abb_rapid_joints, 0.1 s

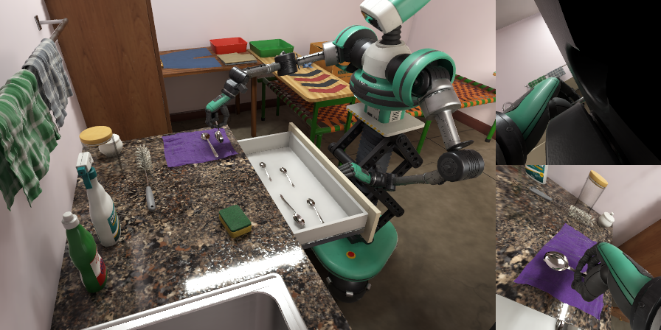R joints 77 26 -66 67 50 -62 42, 687 -106 222, 4 14 -99, 100 1 4, 0, tips 18 37 107, 19 51 108, 6 45 62, -10 43 56, -22 42 50. L joints 10 56 -93 105 -110 -78 135, 250 110 27, 81 -37 -46, -42 19 -89, 0, tips 17 -47 122, 19 -55 126, 5 -40 120, -13 -47 122, -27 -55 108. Torso joints 293. Base. Camera 925 1002 826, -26 -78 -57, -95 32 -1
T_ROB_R: MoveAbsJ [76.6,25.6,-66.1,67.2,50.5,-62.3,42.2], vmax, fine, tool0;
T_ROB_R: g_MoveTo 0.0;
T_ROB_R: Set_thumb [17.7,36.8,106.7];
T_ROB_R: Set_index [19.2,51.2,107.9];
T_ROB_R: Set_middle [6.3,44.7,62.4];
T_ROB_R: Set_ring [-9.8,43.3,55.9];
T_ROB_R: Set_little [-21.9,41.9,50.5];
T_ROB_L: MoveAbsJ [9.6,55.6,-92.5,105.4,-110.4,-77.8,135.2], vmax, fine, tool0;
T_ROB_L: g_MoveTo 0.0;
T_ROB_L: Set_thumb [17.0,-46.8,122.1];
T_ROB_L: Set_index [19.4,-54.8,125.7];
T_ROB_L: Set_middle [4.6,-40.0,120.1];
T_ROB_L: Set_ring [-13.0,-46.9,121.5];
T_ROB_L: Set_little [-27.2,-55.1,108.5];
Set_torso [293.4];
Set_base [0.0,0.0,0.0];

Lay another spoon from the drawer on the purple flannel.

T_ROB_R: MoveAbsJ [76.5,23.2,-65.2,61.0,51.8,-58.9,39.0], vmax, fine, tool0;
T_ROB_R: Set_thumb [18.5,41.6,104.0];
T_ROB_R: Set_index [19.6,48.3,106.8];
T_ROB_R: Set_middle [6.3,44.8,62.4];
T_ROB_R: Set_ring [-10.1,42.7,55.7];
T_ROB_R: Set_little [-21.5,41.9,50.4];
T_ROB_L: MoveAbsJ [9.6,55.9,-92.5,106.0,-110.1,-77.4,134.9], vmax, fine, tool0;
T_ROB_L: Set_thumb [20.9,-77.8,103.5];
T_ROB_L: Set_index [19.7,-32.1,114.6];
T_ROB_L: Set_middle [4.7,-39.1,119.4];
T_ROB_L: Set_ring [-13.0,-46.8,121.4];
T_ROB_L: Set_little [-27.4,-55.5,108.5];
